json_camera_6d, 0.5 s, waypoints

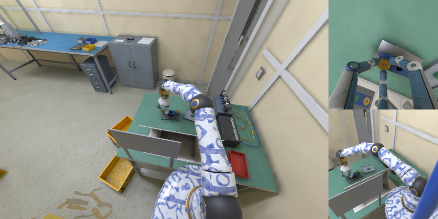R 2 8 920, 0 66 75, 99 11 -10, 29, tips 0 -20 147, 21 12 147, -20 12 146. Base. Head 11 49. Camera 766, 0 -66 -75
{"arm": {"position": [0.002, 0.008, 0.920], "rotation": [0.145, -0.742, 0.654, 0.989, 0.107, -0.098], "gripper": 0.029, "thumb": [0.000, -0.020, 0.147], "index": [0.021, 0.012, 0.147], "middle": [-0.020, 0.012, 0.146]}, "base": [0.000, 0.000, 0.000], "head": [0.200, 0.849]}

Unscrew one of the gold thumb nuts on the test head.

{"arm": {"position": [0.002, 0.008, 0.920], "rotation": [-0.826, -0.423, 0.373, 0.564, -0.620, 0.545], "gripper": 0.013, "thumb": [0.000, -0.011, 0.144], "index": [0.011, 0.006, 0.143], "middle": [-0.011, 0.006, 0.143]}, "base": [0.000, 0.000, 0.000], "head": [0.199, 0.849]}
